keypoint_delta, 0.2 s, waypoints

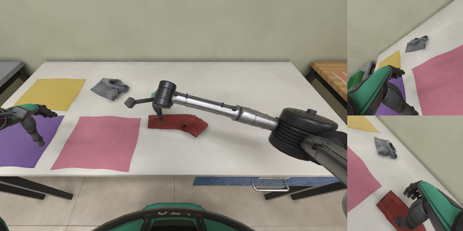R -63 478 388, 0 100 -1, -24 1 97, 61, tips 15 9 124, 21 85 125, 4 85 125, -13 86 121, -27 87 109. L -438 420 272, 1 100 0, 18 0 -98, 96, tips 15 12 123, 21 -106 124, 4 -106 125, -12 -107 122, -28 -105 102. Base. Head 0 49. Camera 1358, 0 79 61, 100 0 0

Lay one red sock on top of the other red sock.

R480517500492501498512501502t500500500i500500500m500500500r500500500l500500500 L500500500t500500501i500500500m500500500r500500500
